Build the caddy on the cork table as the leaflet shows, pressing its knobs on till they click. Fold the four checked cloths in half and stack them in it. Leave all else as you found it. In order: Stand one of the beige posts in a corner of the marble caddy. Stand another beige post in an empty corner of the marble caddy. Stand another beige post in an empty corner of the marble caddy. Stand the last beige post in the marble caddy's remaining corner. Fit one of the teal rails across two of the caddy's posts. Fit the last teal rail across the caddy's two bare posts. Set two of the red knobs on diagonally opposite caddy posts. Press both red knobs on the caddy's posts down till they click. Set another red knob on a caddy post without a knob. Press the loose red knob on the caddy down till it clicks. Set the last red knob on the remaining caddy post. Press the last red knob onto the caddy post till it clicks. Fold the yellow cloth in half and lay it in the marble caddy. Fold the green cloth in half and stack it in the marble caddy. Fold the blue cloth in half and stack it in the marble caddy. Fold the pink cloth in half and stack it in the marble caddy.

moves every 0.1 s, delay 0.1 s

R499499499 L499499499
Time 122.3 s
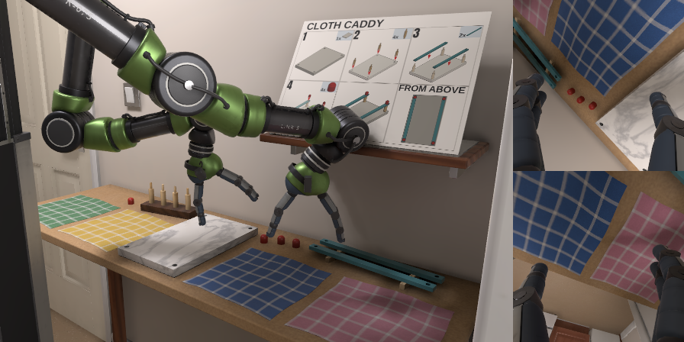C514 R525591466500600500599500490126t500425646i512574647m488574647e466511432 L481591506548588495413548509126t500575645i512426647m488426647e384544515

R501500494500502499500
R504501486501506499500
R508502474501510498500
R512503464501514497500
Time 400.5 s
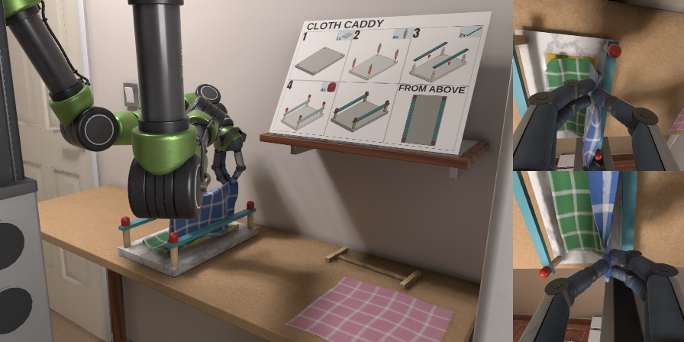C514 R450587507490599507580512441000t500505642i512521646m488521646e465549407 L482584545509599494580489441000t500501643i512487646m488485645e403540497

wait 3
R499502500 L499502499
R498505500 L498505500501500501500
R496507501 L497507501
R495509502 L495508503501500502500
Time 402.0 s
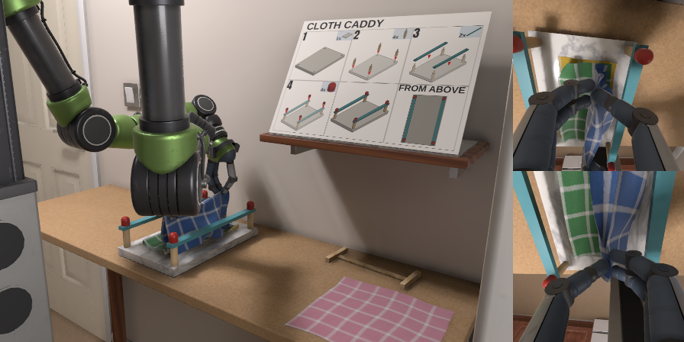C514 R443596512489599509579514441000t500505642i512521646m488521646e464548410 L475594550504600497580495441000t500501643i512487646m488485645e401540498

R486515508502500502500 L487516509502500503500
R486514508502500502500 L487516508502500503500
R487514508 L487515508502500502500
R488514508501500502500 L487515508502500502500
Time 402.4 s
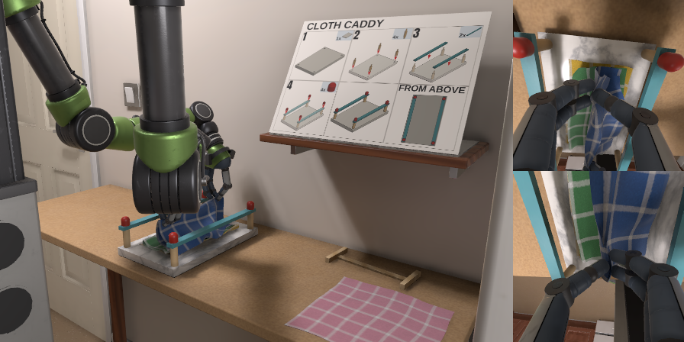C514 R439601515486599510579517441000t500505642i512521646m488521646e464548412 L471599553500600499580499441000t500501643i512487646m488485645e400540498

R489514507501500502500 L488514507502500502500
R490512506501500502500 L489513507
R491510506 L491510506
R492508505501500501500 L493509505501500501500
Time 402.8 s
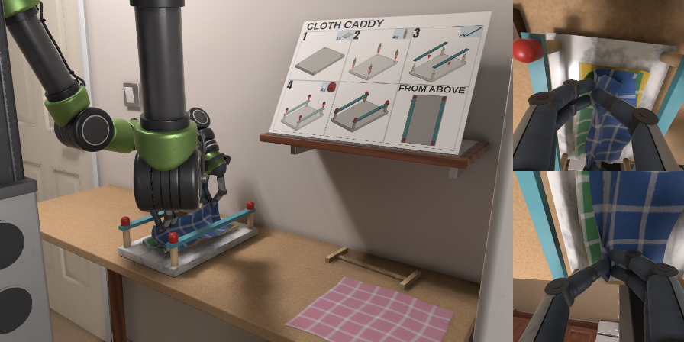C514 R435606518485598511579519442000t500505642i512521646m488521646e464548415 L467604556498600501580502441000t500501643i512487646m488485645e399541499

R493507504501500501500 L494507503
R494506502 L495506503501500501500
R496504501
hold
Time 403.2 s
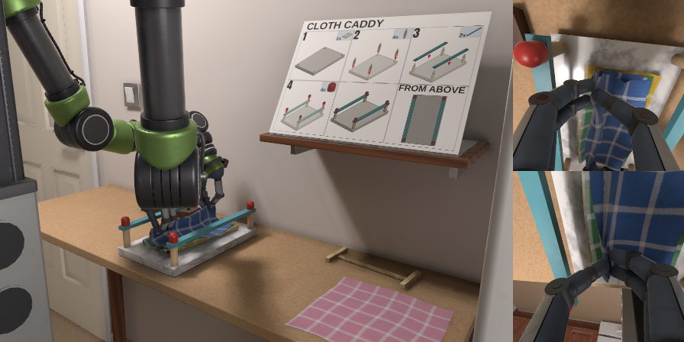C514 R433608520484598512579520442000t500505642i512521646m488521646e463548417 L465607558497600502580503441000t500501643i512487646m488485645e399540499

L499500499
hold
hold
L500499499
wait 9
R500499499502500502500 L499500500501500501500
R499499500503500503500 L498500500502500503500
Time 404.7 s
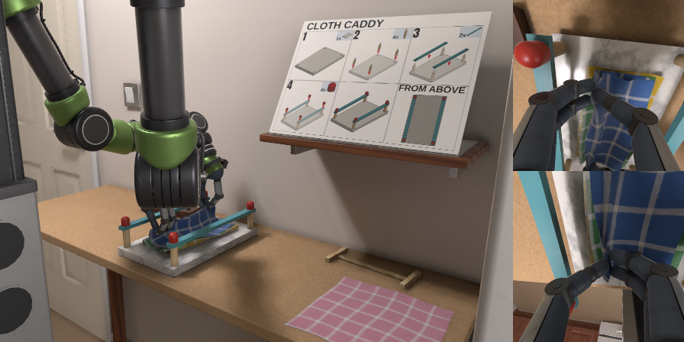C514 R432608520483598512579521442000t500505642i512521646m488521646e463548417 L465607558497600502580503441000t500501643i512487646m488485645e399540500

R499499500504500505500 L498500501503500504500
R498499500504500506500 L497500501504500505500
R498500500504500506500 L497501501504500505500
R498500500505500506500 L497501501505500506500
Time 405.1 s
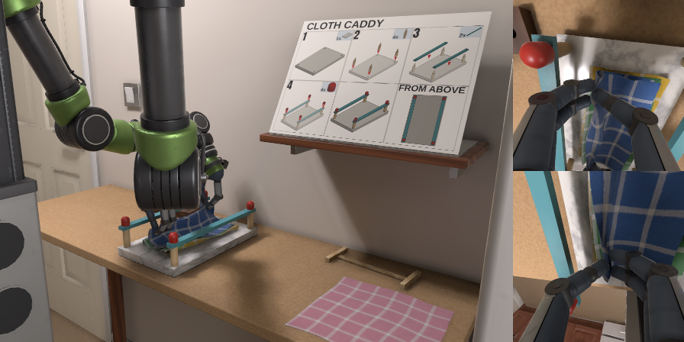C514 R432608520478596516577527443000t500505642i512521646m488521646e463548416 L464607559493600505580509441000t500501643i512487646m488485645e400540499

R499500500505500506500 L497501501504500505500
R499499500504501505500 L497500501504500505500
hold
R499499499
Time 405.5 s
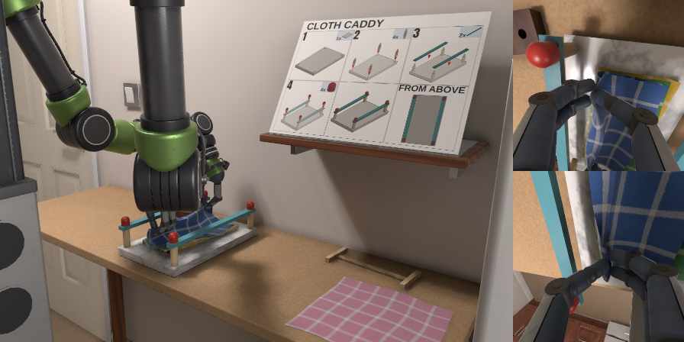C514 R431608521472594521575535444000t500505642i512521646m488521646e464548414 L463608559487599510579516441000t500501643i512487646m488485645e400540499

R499499499501500501500
hold
hold
R500500499
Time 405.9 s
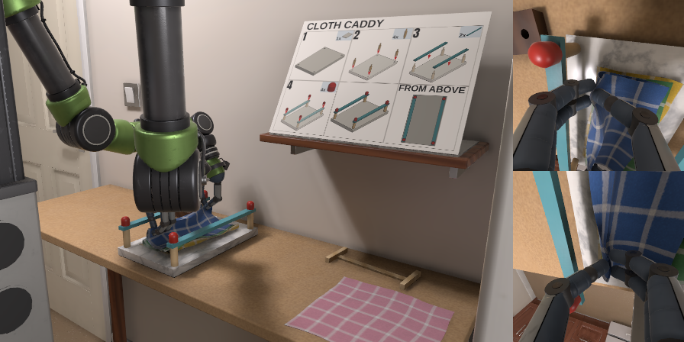C514 R431608521471593522575536444000t500505642i512521646m488521646e464548413 L463608560486598510579517441000t500501643i512487646m488485645e400540499

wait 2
Rt500508495 Lt500491495
Rt500498499i500492498m500492498 Lt500500499i500505498m500505499
Rt500484502i500495500m500495500 Lt500511502i500499500m500500501
Rt500478503i500496501m500496501 Lt500517503i500495501m500498501
Rt500479503 Lt500517503
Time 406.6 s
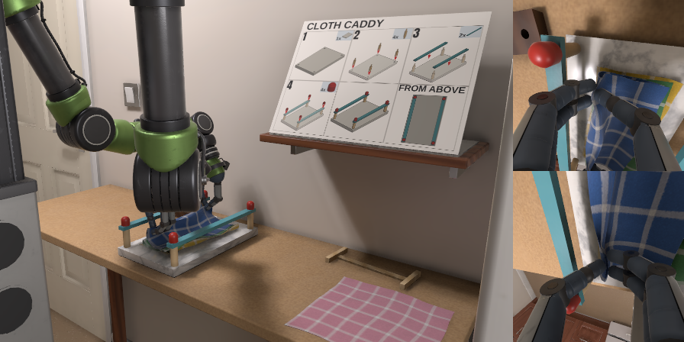C514 R431608521471593522575536444004t500497643i512517645m488517645e464548413 L463608560486598510579517441002t500506643i512488645m488486646e400540499

Rt500488502 Lt500510501
Rt500496500 Lt500503501
hold
Rt500501500 Lt500499500
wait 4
R501496498498500498500 L501496498
R502494497497500495500 L501493498
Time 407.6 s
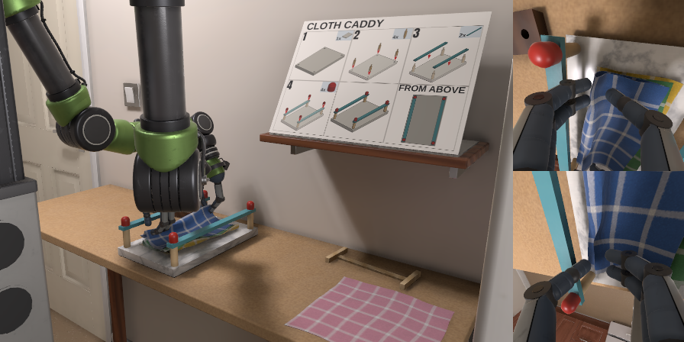C514 R431608521471593522575536444018t500482645i512517647m488517647e464548413 L463608560486598510579517441018t500518645i512483646m488483646e400540499

R504492495495499493500 L503492496
R506494493494500492500 L504493495
R508498493494500492500 L505498494
R508505493495500493500 L504505494
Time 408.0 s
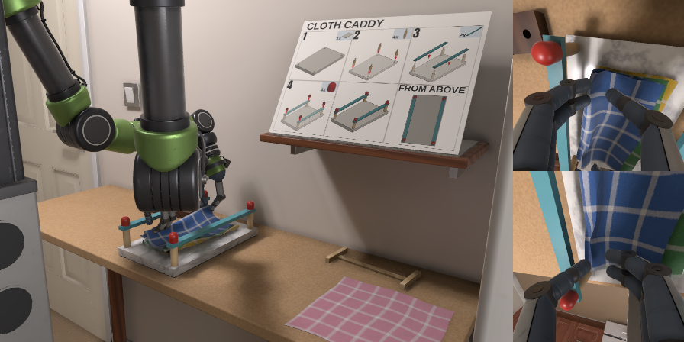C514 R433606520477596517577529443018t500482645i512517647m488517647e464548414 L463606559486598510579517442018t500518645i512483646m488483646e401540498

R506511495497500495500 L502511495
R503514497 L500514497
R500513499 L499514499
R499512500 L499513499
